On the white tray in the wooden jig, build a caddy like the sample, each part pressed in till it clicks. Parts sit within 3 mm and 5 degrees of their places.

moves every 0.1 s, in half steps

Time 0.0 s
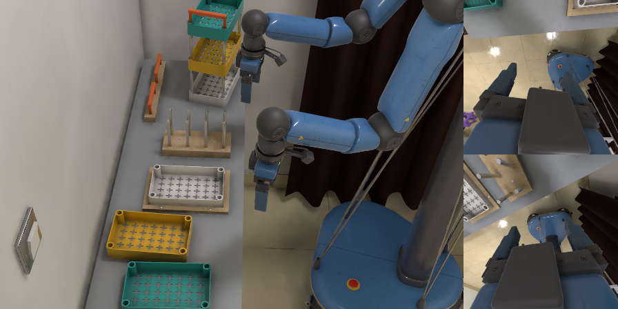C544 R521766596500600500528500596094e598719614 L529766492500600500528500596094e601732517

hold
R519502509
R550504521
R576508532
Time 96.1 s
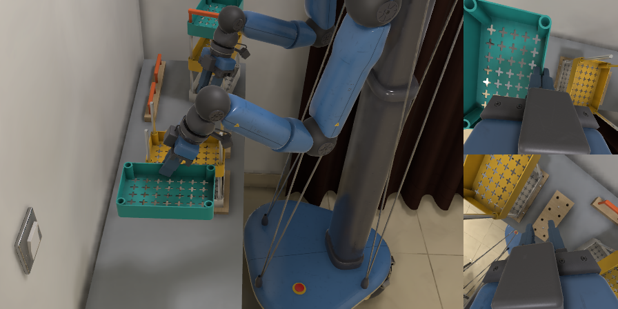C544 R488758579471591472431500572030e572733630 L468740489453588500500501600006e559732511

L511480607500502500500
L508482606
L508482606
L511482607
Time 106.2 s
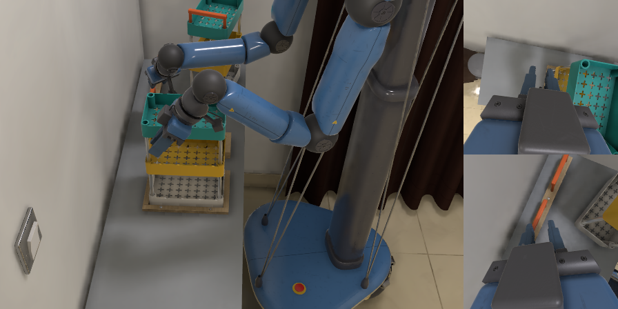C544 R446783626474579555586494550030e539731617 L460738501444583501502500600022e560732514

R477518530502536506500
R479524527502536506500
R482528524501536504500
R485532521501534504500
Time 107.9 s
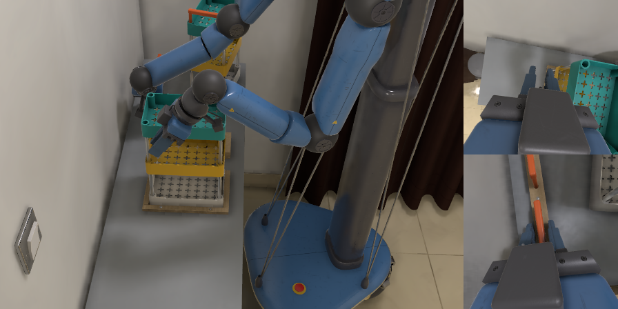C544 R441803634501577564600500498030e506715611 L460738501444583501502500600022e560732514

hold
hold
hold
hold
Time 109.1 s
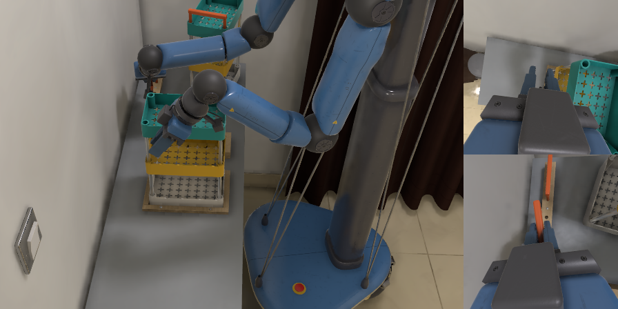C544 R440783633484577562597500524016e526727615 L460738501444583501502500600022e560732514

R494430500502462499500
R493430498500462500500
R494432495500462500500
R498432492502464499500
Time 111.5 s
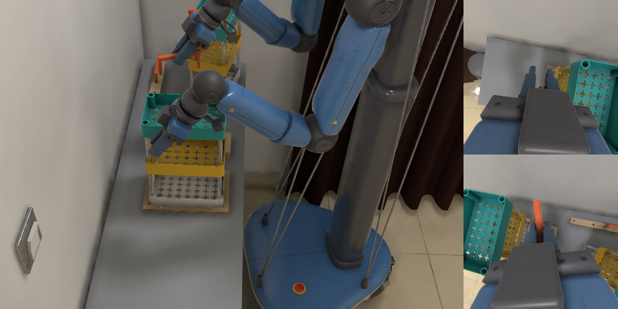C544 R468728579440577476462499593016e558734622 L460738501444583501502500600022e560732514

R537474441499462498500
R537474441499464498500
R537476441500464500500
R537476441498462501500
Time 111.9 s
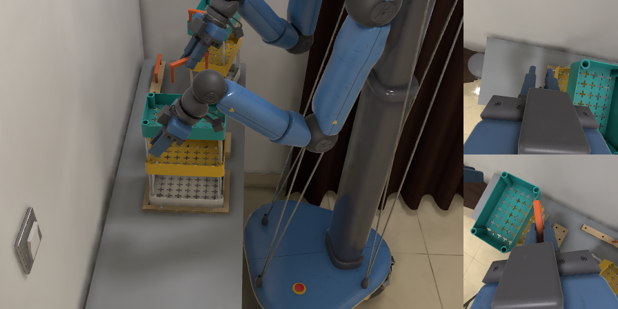C544 R477723566449577461438499578016e554733620 L460738501444583501502500600022e560732514

R537474443498462501500
R537474443500462500500
R537474443499462498500
R539474443499462498500
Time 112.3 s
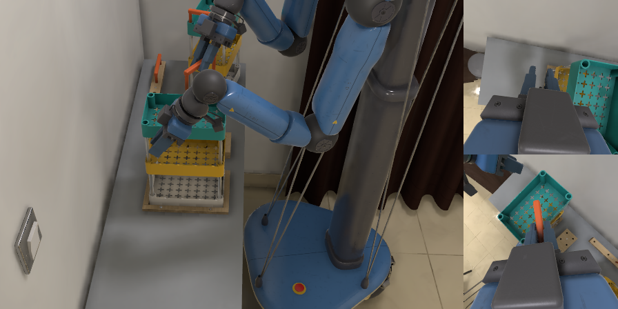C544 R485717553463577447418500557016e549733615 L460738501444583501502500600022e560732514

R540476444500464500500
R540480444500464500500
R540486444500462500500
R539504447500462500500
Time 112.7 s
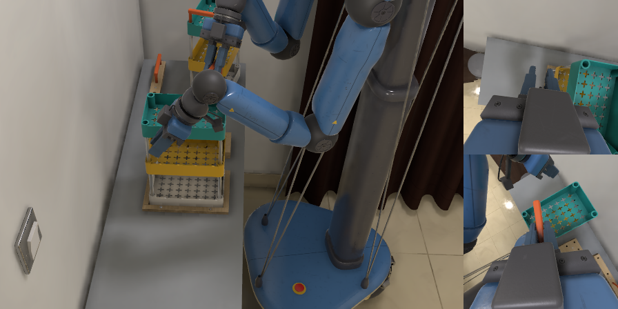C544 R494713541479577440405499532016e543731609 L460738501444583501502500600022e560732514

R534526452499462498500
R526546469499464498500
R516554485498466501500
R507542496498480501500
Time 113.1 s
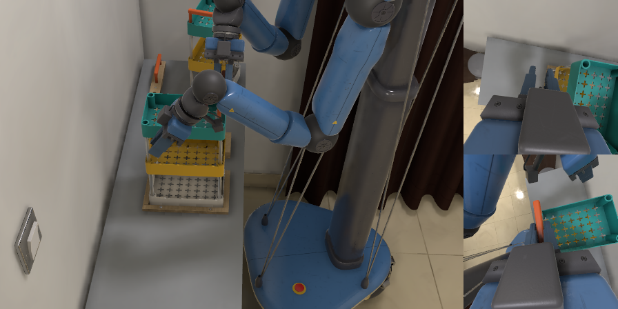C544 R500722533497577436400500505016e545732610 L460738501444583501502500600022e560732514

R502522501500494500500
R501508502
R500502500
hold
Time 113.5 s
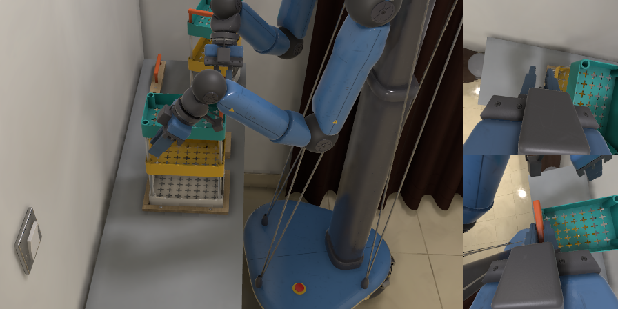C544 R500725533498577436400500502016e546732612 L460738501444583501502500600022e560732514

hold
hold
hold
R502502499501500498500
R501504498501498496500
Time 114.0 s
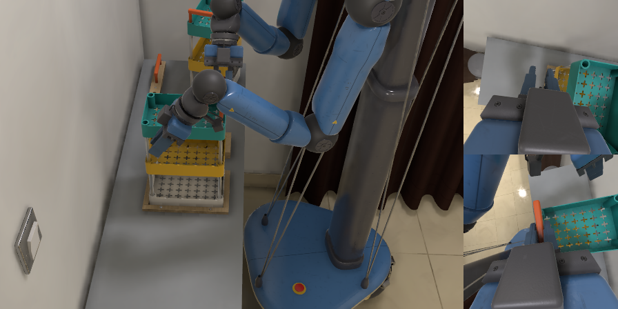C544 R500725533499577436400501502016e546732611 L460738501444583501502500600022e560732514

R499506498
R500508500
R500510500
R500512500
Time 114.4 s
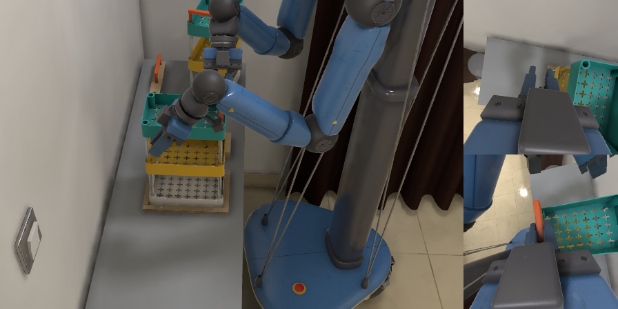C544 R500727533501577436400502501016e546732612 L460738501444583501502500600022e560732514

R500510500
R500510500
R500510500
R500510500
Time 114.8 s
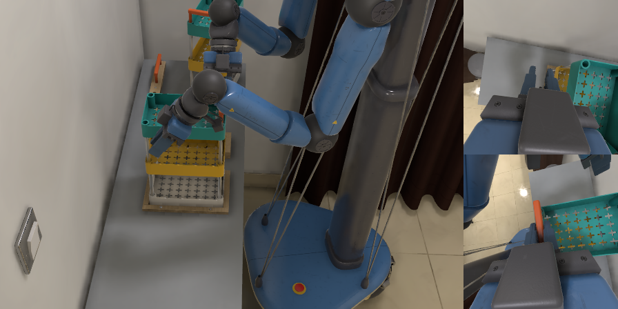C544 R500730533500577436400502501016e548732613 L460738501444583501502500600022e560732514

R501510502
R502510501
R503514503
R503518503
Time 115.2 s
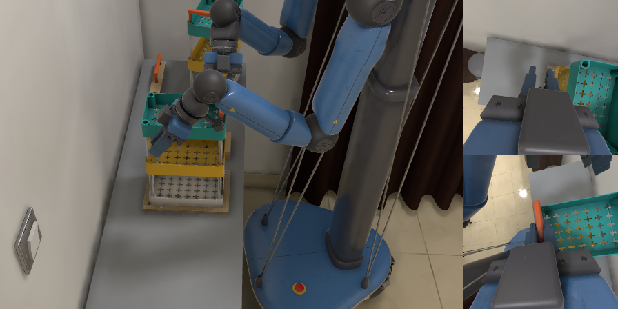C544 R500730533500576435400501501016e549732614 L460738501444583501502500600022e560732514

R501522504
R501526502
R503530503
R504534505
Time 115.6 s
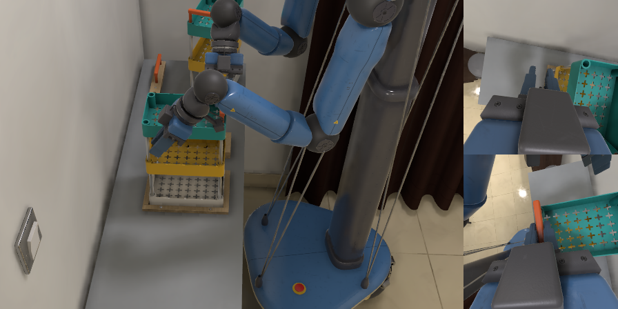C544 R501731533499576436400500501016e549732614 L461738501444583501502500600022e560732514

R496500501500500500500
R495498497501500498500
hold
hold
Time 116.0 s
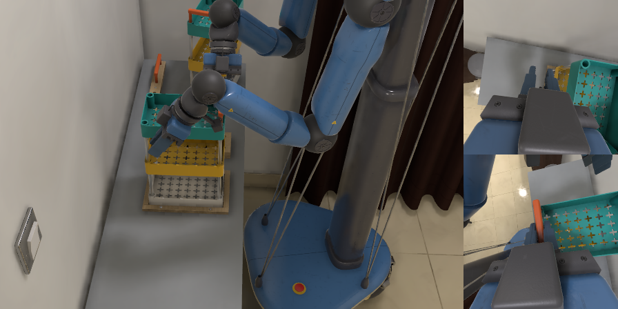C544 R500731533500577436400501501016e549733614 L460738501444583501502500600022e559732514

hold
R502498501
hold
hold
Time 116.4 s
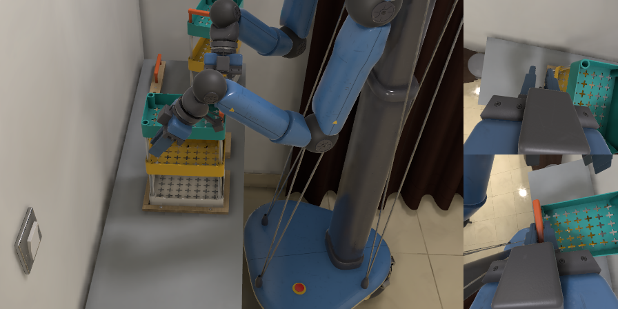C544 R500731533500577436400501501016e549733614 L460738501444583501502500600022e559732514

R500498500499500498514
hold
hold
hold
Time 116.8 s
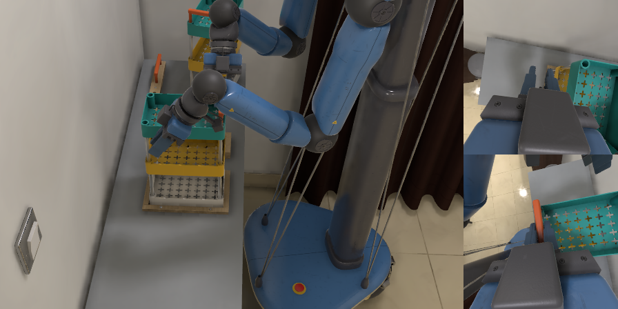C544 R500731533500577436400501501021e549732614 L460738501444583501502500600022e559732514

hold
hold
R501494504
R500484508
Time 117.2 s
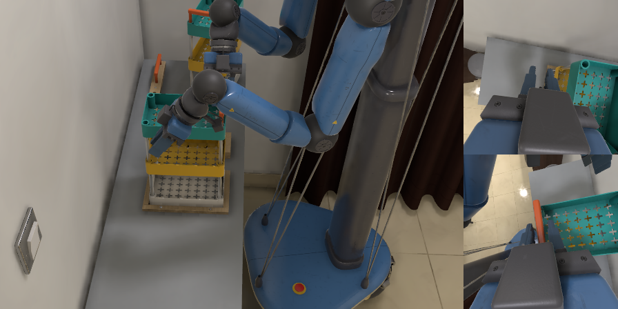C544 R500730533500577436400502501030e548732614 L460738501444583501502500600022e560732514

R500464513498502501500
R500440515490504503500
R500434508487504506500
R498446494489504505500
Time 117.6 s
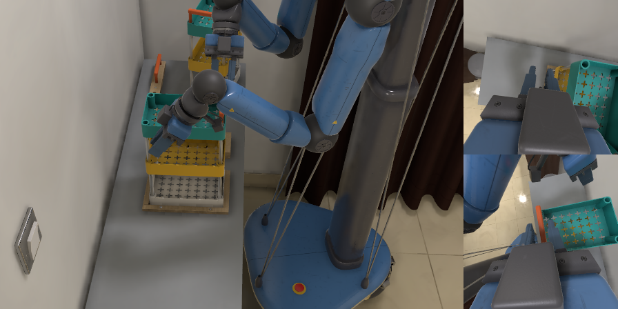C544 R500718536496572431400499504030e546732612 L460738501444583501502500600022e560732514

R498464486492502502500
R499484490496500501500
hold
L500500500
hold
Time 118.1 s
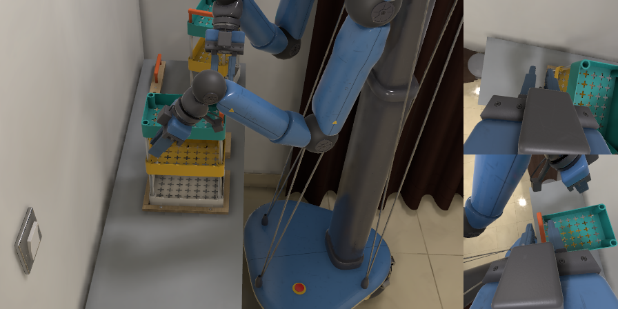C544 R500714534496571429400498505030e544731611 L460738501444583501502500600022e560732514

B501503504
B503512517
B506524535
B507533548
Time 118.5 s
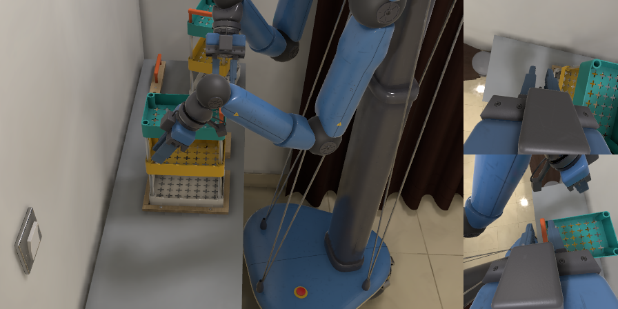C544 R502714527499570428400498499030e542732603 L464737492444583497496501600022e562732507

B508535550
B507530542
B504518526
hold
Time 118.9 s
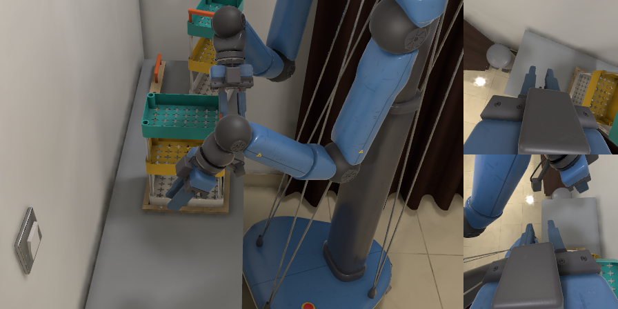C544 R508715498508571430401498487030e538731584 L475739459445583492484499599022e570732491

hold
R499494523
hold
hold
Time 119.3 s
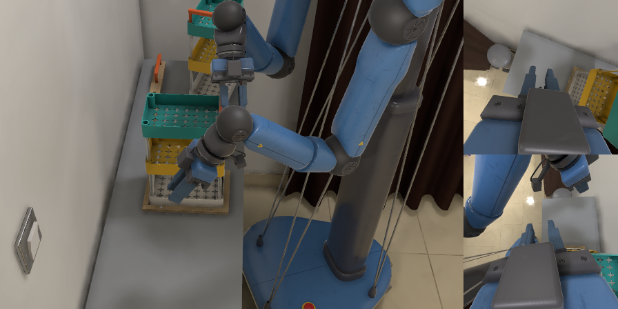C544 R508714504508570429401498487030e538731585 L474737465445583490484501599022e570732492

hold
hold
hold
hold
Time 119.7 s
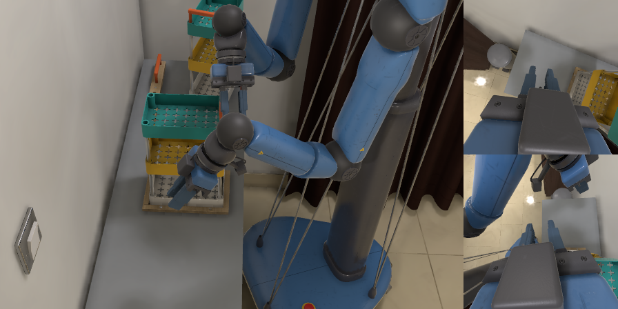C544 R508715500508571430401498487030e538731584 L475738461445583491484500599022e570732492

hold
R478506523500514500500 B500500500
R457512540501528502500
R448514551501534502500
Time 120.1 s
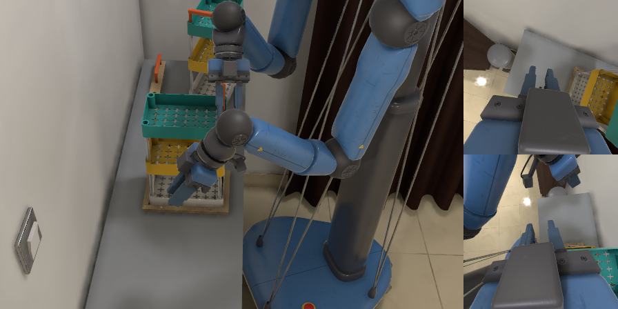C544 R503716506501571429400498497030e540732588 L474738462445583491484500599022e570732492

R448514557499536502500
R446514564499538502500
R444514565501538504500
R443514563501538504500
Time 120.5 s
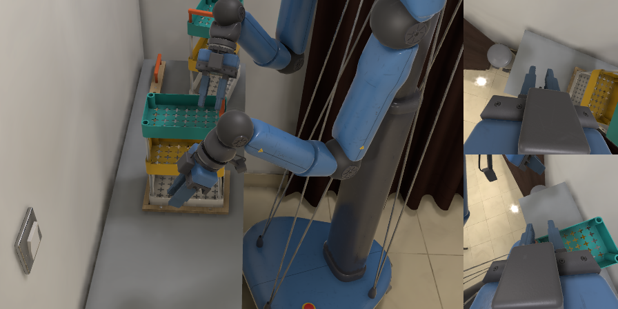C544 R491719519480570432403496525030e546733596 L475738462445583491484500599022e570732492

R445516560501538502500
R445516560499538502500
R447514560499536504500
R448514563501536504500
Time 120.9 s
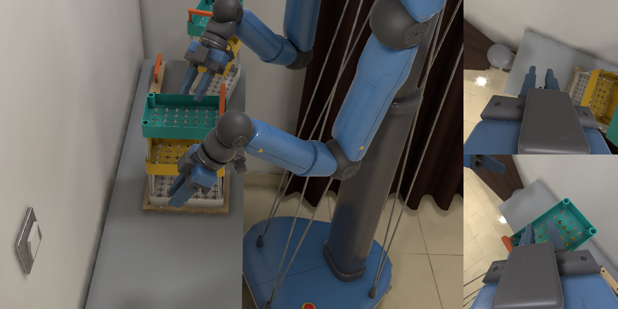C544 R479722532460569440414495551030e553734601 L475738462445583491484500599022e570732492

R446514564501538502500
R444514565501538502500
R446516564501538502500
R448516563501538504500
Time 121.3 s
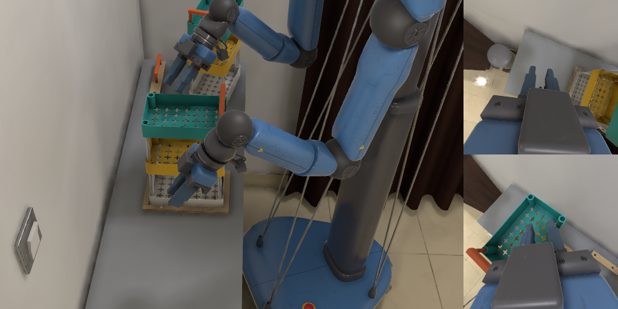C544 R466725547444569453432494573030e556733603 L475738462445583491484500599022e570732492

R448514565501538504500
R451514567499538502500
R451514569499538502500
R456514569501536502500
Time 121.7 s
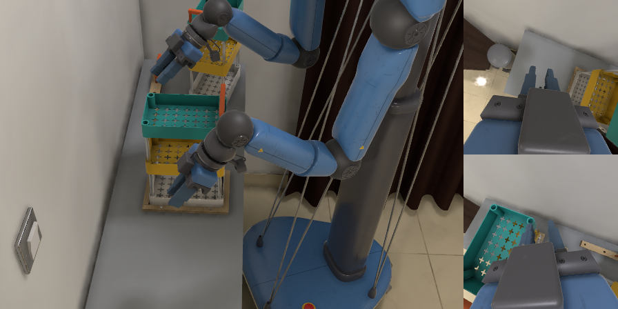C544 R455729561432567471456493589030e557733602 L475738462445583491484500599022e570732492

R458514571501536504500
R461514574501538504500
R468514576501538502500
R471514577499538502500
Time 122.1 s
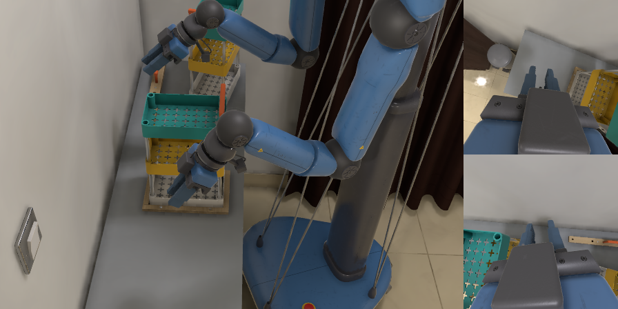C544 R446732577425566491482492598030e557733602 L475738462445583491484500599022e570732492

R475514578499538502500
R480514579501538502500
R484516580501538502500
R486516581501536504500
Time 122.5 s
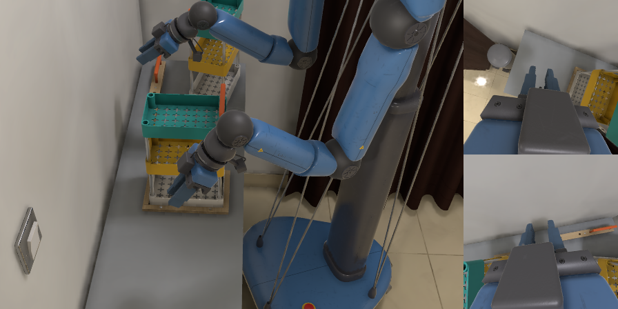C544 R441736595425565513511493599030e555734601 L475738462445583491484500599022e570732492

R491514582501536504500
R495514583501538502500
R500514584501538502500
R502514583501538502500
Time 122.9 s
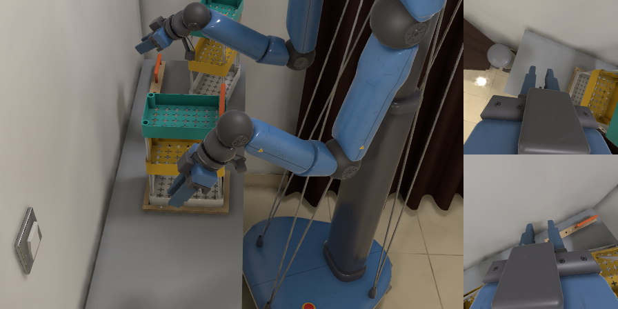C544 R439739613430563533538493592030e554734600 L475738462445583491484500599022e570732492

R501514581501538502500
R501514581499536502500
R503514580499536502500
R503514580501538502500
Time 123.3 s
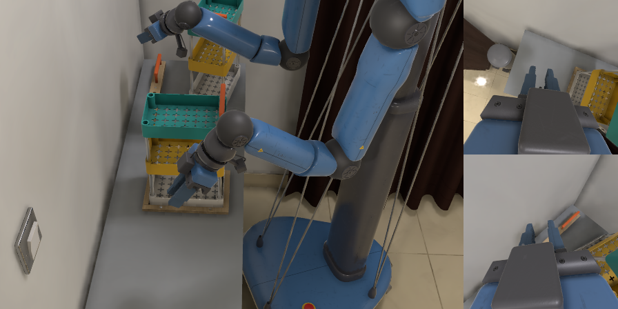C544 R439742631441562551562495578030e549734600 L475738462445583491484500599022e570732492

R503514580501538502500
R503512580501536502500
R503514580501538502500
R505514580501538502500
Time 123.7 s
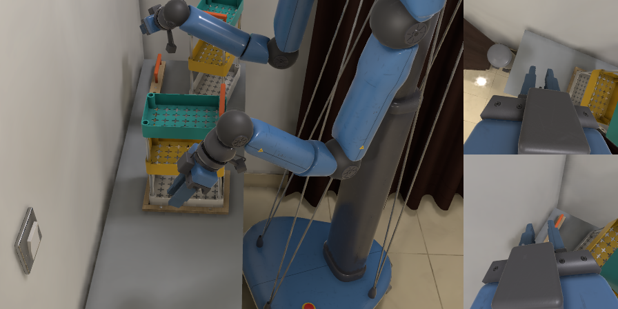C544 R440745649457561566582496557030e541733601 L475738462445583491484500599022e570732492

R504514578499536502500
R504518578499536502500
R506522576501538502500
R505534567501538502500
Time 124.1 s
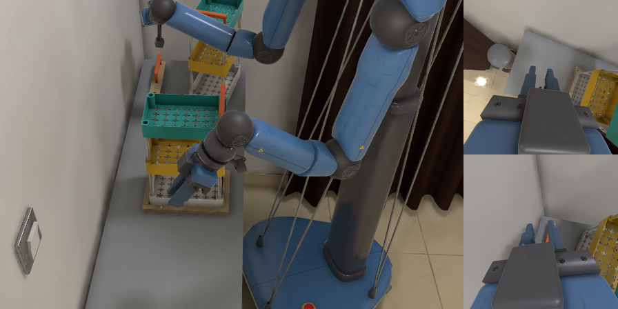C544 R440750667476561575595498532030e530731605 L475738462445583491484500599022e570732492

R505546559501536502500
R505558546501536502500
R505568532499534502500
R505580517499524502500
